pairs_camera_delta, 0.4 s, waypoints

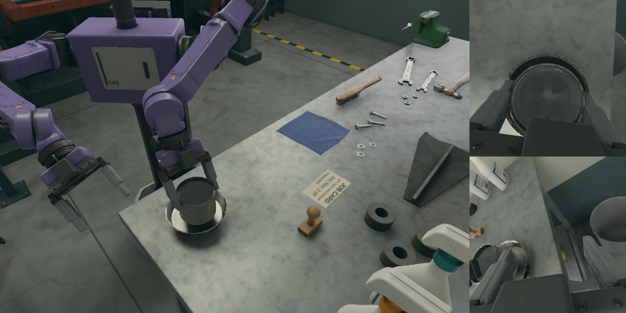R -266 104 604, 64 77 1, -75 63 -18, 94. L -91 87 694, 29 90 31, -80 41 -43, 89. Camera 618, -1 -74 -67

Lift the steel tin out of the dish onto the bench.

R: position x=-1 y=-1 z=+0 rotation rx=+0.0 ry=+0.1 rz=-0.1 | L: position x=+26 y=-3 z=-43 rotation rx=-0.2 ry=-0.1 rz=+0.3 grip=-10
